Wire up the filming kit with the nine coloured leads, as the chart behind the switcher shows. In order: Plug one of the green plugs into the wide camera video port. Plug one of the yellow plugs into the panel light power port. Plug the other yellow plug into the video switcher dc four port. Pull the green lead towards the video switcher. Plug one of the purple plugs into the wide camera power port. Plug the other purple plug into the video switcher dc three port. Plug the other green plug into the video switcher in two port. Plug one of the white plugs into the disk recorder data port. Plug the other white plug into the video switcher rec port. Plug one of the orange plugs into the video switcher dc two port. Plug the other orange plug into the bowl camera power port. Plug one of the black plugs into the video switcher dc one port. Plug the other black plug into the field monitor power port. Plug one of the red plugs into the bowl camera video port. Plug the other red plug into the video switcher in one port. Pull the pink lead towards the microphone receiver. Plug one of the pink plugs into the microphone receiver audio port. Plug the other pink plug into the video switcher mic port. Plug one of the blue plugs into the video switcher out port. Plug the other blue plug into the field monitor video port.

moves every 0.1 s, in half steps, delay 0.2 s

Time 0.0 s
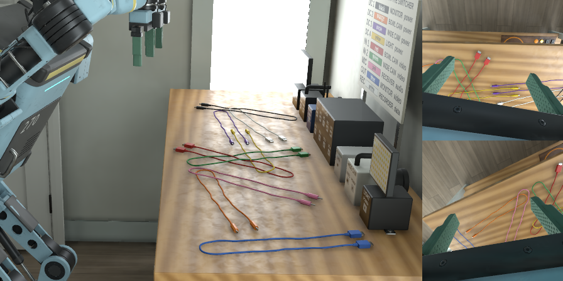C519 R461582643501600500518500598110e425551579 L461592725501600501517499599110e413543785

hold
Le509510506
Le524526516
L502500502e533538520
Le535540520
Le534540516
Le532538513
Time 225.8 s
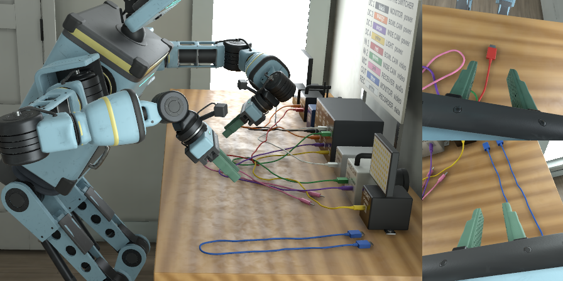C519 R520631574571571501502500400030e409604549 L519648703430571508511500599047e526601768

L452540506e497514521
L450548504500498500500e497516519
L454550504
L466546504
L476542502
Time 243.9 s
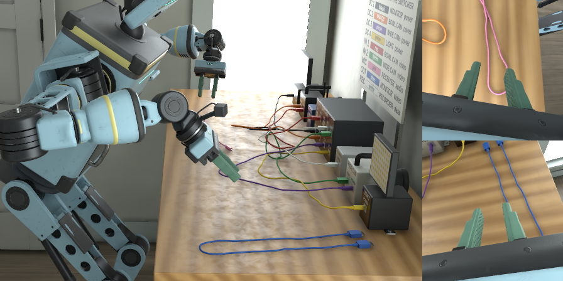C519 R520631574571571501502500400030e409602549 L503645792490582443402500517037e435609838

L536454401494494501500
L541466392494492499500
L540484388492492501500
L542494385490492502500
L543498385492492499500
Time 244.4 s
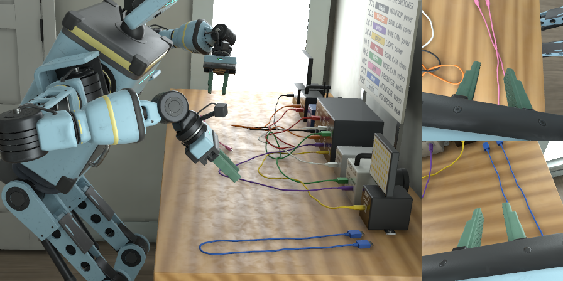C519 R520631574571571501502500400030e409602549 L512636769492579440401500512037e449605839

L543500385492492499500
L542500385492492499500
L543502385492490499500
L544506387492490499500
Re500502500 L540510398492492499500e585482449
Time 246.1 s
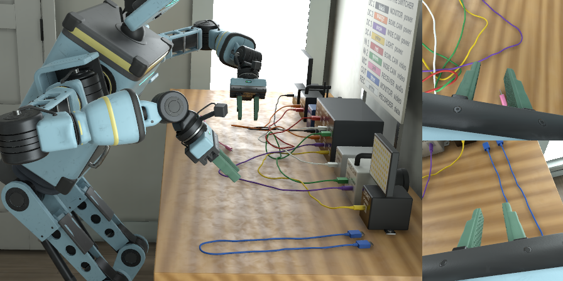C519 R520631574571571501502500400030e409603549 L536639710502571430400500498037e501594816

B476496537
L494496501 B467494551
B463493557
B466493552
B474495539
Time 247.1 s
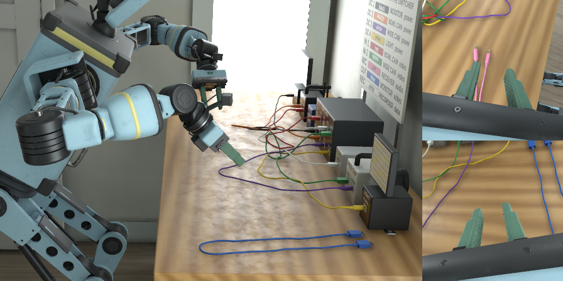C519 R523631598569571516523500403030e420603549 L510638734517571431403500476037e453594830

hold
hold
hold
L502510492500500500488
L503524484
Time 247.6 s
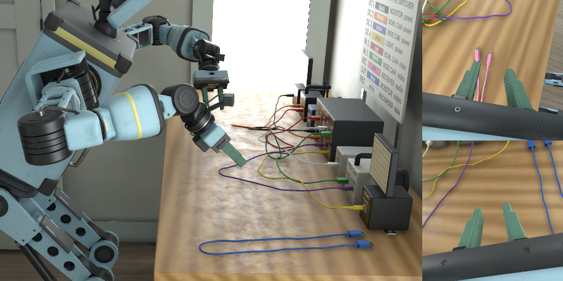C519 R524631597569571516523500403030e420603549 L511638734517571431403500477037e454594830

L505540474
L508550466
L508558460498500500500
L508564458
L508564462e540516468
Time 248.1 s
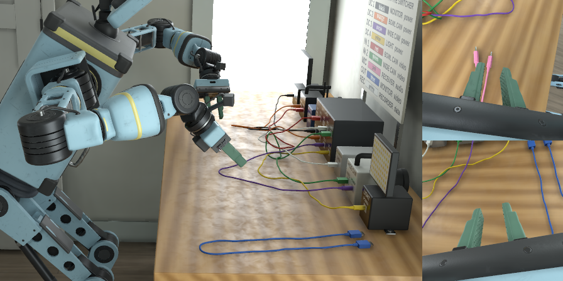C519 R524631597569571516523500403030e420603549 L512646729517571432403500477025e459596827

L508560468
L505550476500500500500
L505542482
L502528490
L502518494
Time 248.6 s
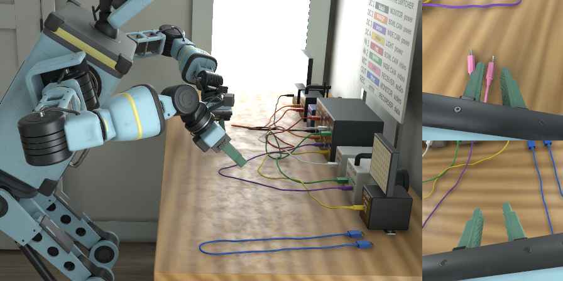C519 R524631597569571516523500403030e420603549 L514663720516571431403500477025e468601820

L500508498
L498506500500500502475
hold
hold
L492506498500502502500
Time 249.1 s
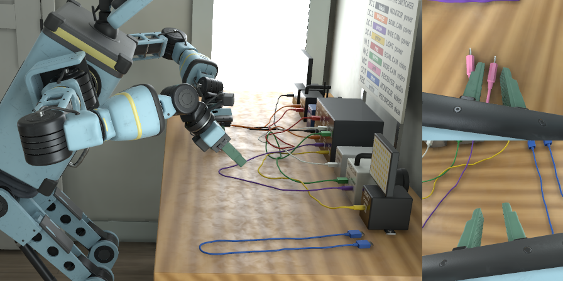C519 R524631597569571516523500403030e420603549 L515666719517571431403500477025e469603818

L494506498
hold
hold
L496490504
L494472510
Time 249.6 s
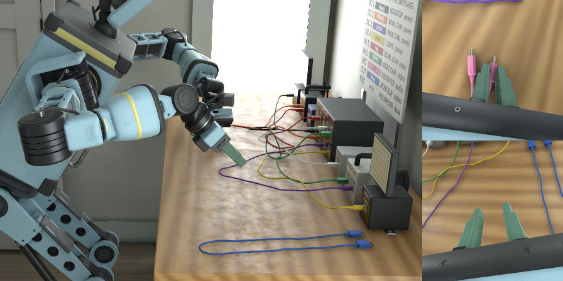C519 R524631597569571516523500403030e420603549 L515666719517570431403500477010e469604818

L495444520
L499428528500498500500
L514410539502488500500e467454526
L532396548502478500500e465446526
L550394552500468500500e465448520
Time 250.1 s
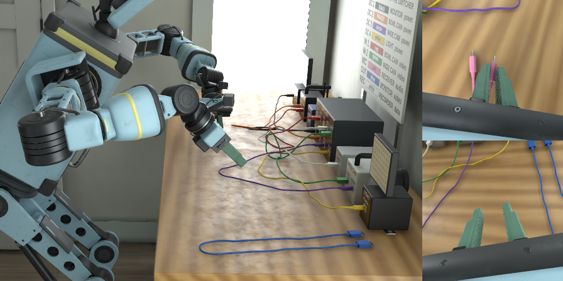C519 R524631597569571516523500403030e420603549 L514654723517571431403500475010e463597823

L563400557500460500500
L575412564502452500500
L585426570502446500500
L594450581500438500500
L600474587500434498500e500472492
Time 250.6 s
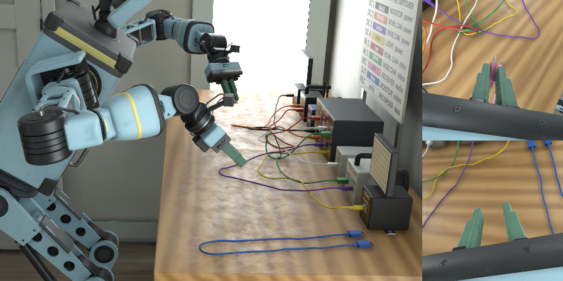C519 R524631597569571516523500403030e420603549 L530627739540571442418499443010e456585827

L602504589500432498500e513478485
L600528589500434500500
L590556582500440500500
L581578576500444500500
L573594568500450500500
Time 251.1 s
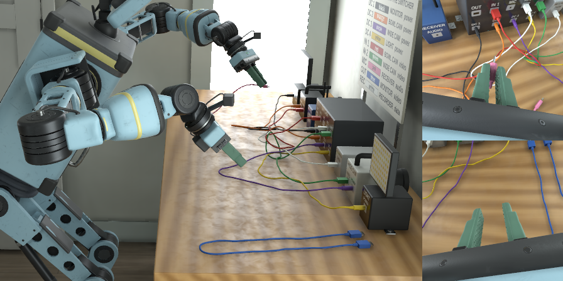C519 R524631597569571516523500403030e420603549 L553624761564571471460499409010e458581824

L569596557500456500500e550536464
L566588539502470500500e550532458
L565576521502484500500e548534458
L556560507500494500500e540534460
L546546500e532528465
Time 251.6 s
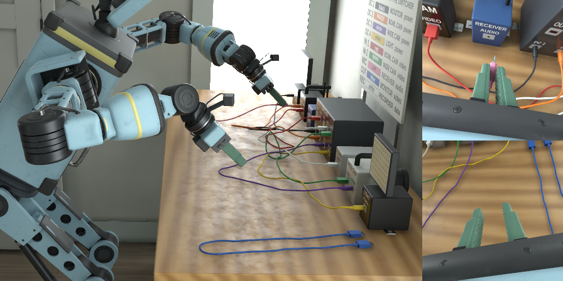C519 R524631597569571516523500403030e420603549 L574648779570571501502500400010e473591813

L532532498
L520522499
L510508498
L502504498
hold
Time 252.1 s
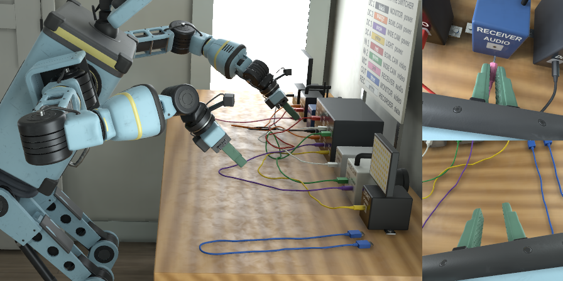C519 R524631597569571516523500403030e420603549 L584657780571571502503500400010e478596807

hold
L506500504
L514500507
L518502505
L516502501
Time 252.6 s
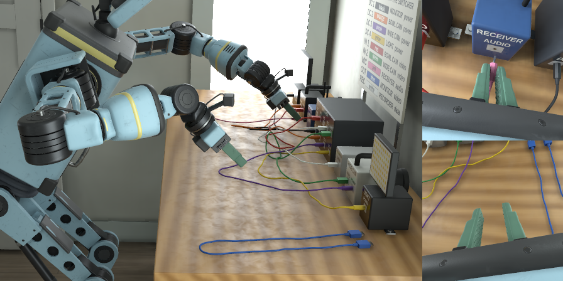C519 R524631597569571516523500403030e420603549 L585657781571571502503500400010e479596807

L514500499
L514500501
hold
hold
L510502500
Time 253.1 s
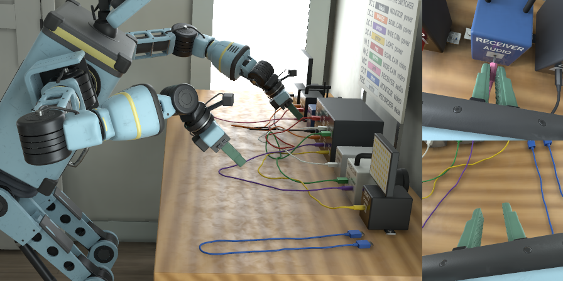C519 R523631597569571516523500403030e420603549 L587657781570571502503500400010e480597804

hold
hold
L508502500
L516502499
L520504499
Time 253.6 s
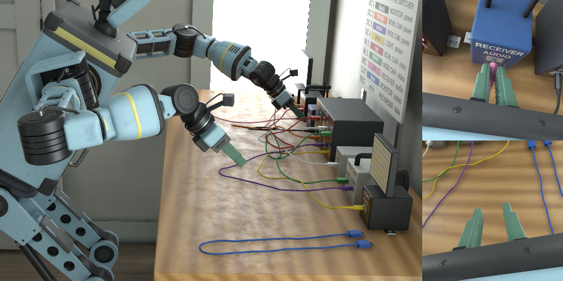C519 R524631597569571516523500403030e420603549 L589657781571571502503500400010e481597803

L522504501
L518504501
hold
L510504500
L502504500
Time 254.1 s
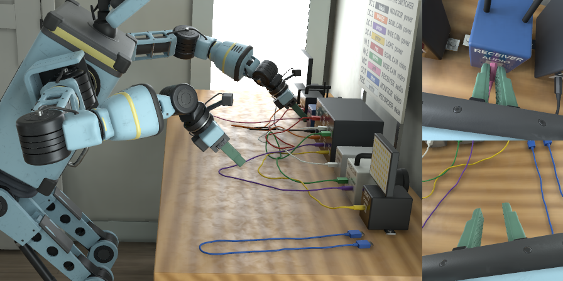C519 R523631597569570516523500403030e420603549 L591656781570572502504500400010e482598801

L498502500
L496502500
hold
hold
L496502500500500500512
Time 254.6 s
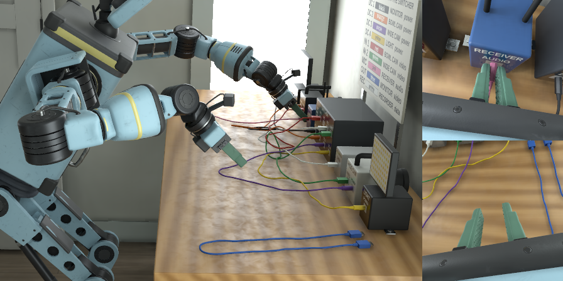C519 R524631597569571516523500403030e420603549 L591657781571570502504500400010e482598802

hold
L496502500
hold
L498498500
L490488500
L476476501
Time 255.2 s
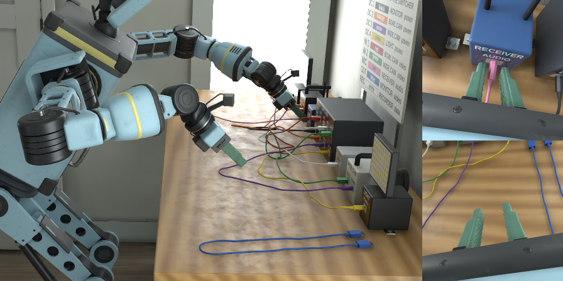C519 R524631597569571516523500403030e420603549 L590657781571570502504500400022e481598803

L460460498502502500500e474464533
L446446493500506500515e466456542
L431436475500518500500
L418432458500530500500
L411440442502538500500
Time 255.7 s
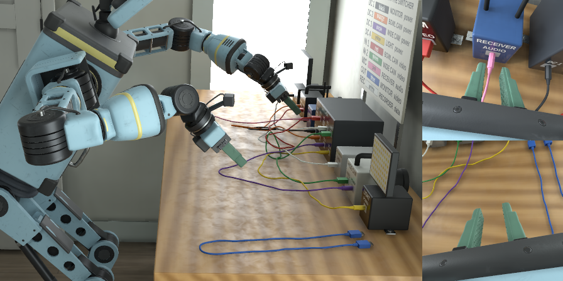C519 R524631597569571516523500403030e420603549 L582649780571570501502500400029e476591810

L407448432500546500500e448472542
L401470425500550502500
L398488423500552502500
L394496421500554500500
L394502421500554500500
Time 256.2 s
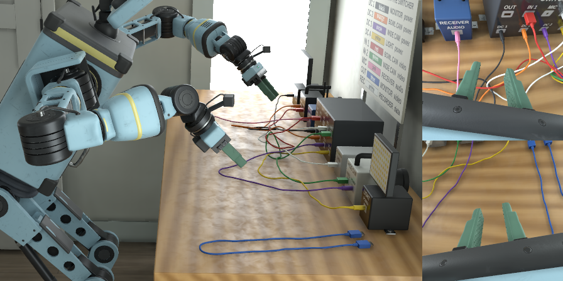C519 R524631597569571516523500403030e420603549 L559635764567570477467500406037e462584822

L392510421500554500500e479504515
L395518425500554502500
L407526434500548502500
L421536444498540502500
L440542457498530500500
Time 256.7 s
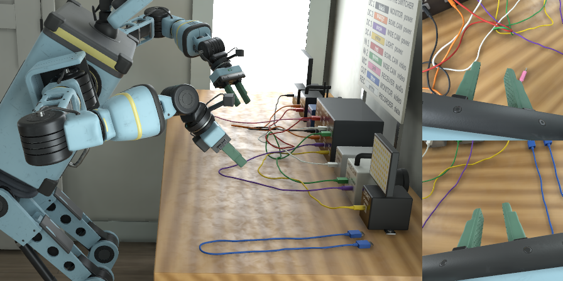C519 R524631597569571516523500403030e420603549 L529637741546571447424501435037e455587828

L459540470498520500500
L477534483500512500500
L486526491500506500500
L494516496
Le502494498
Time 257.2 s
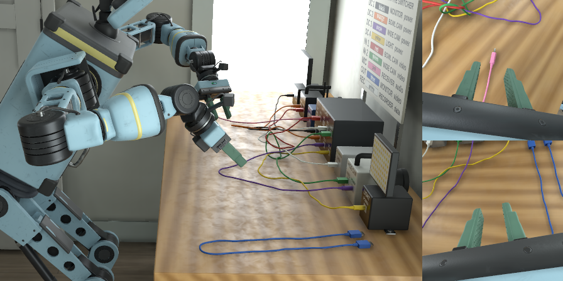C519 R524631597569571516523500403030e420603549 L517646732534571438412500452037e457591828

hold
hold
hold
hold
L504508492500502502488
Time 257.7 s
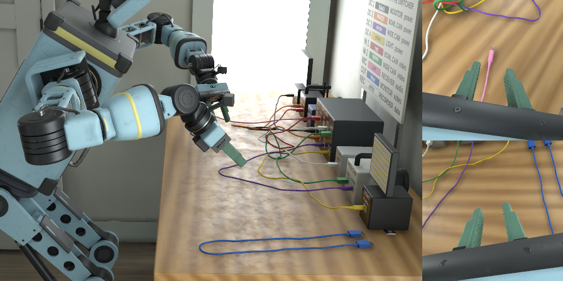C519 R524631597569571516523500403030e420603549 L516648732534571438412500453037e457591827

L509518480
L515530469
L520540461
L520548459
L518552465498502500500
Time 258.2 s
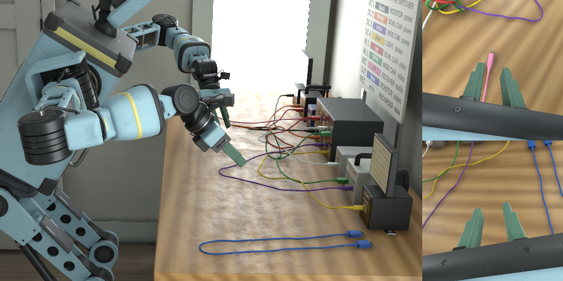C519 R524631597569571516523500403030e420603549 L519653727533571438412500453025e462592824

L513546475e529520473
L509538482
L507526488
L504518494
hold
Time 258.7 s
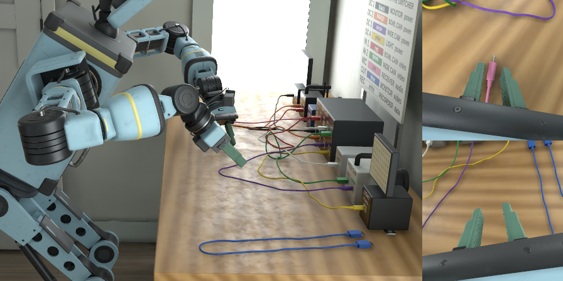C519 R524631597569571516523500403030e420603549 L523665720532571437411499454025e471597816

hold
hold
L500504500500500502475
hold
hold
hold
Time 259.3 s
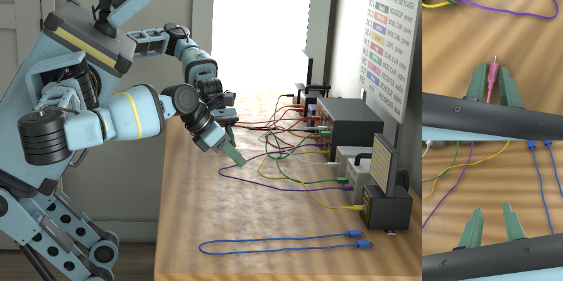C519 R524631597569571516523500403030e420603549 L524666720533570437411500454011e472599816

hold
hold
L494490504
L492474510
L493448518
L495430522502498500500e475460521
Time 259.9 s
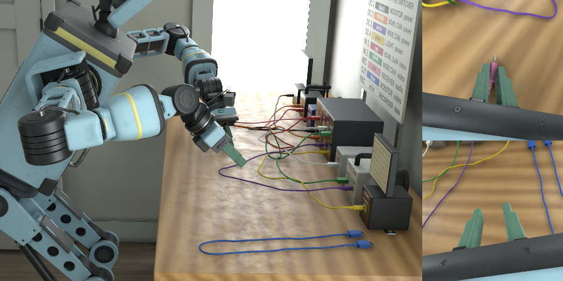C519 R524631597569571516523500403030e420603549 L523665720532571437411499454010e471598816

L509412520502488500500e477450513
L529400515502478500500e484446505
L554402505502466500500e501444486
L578408498500454500500
L596432495500442500500
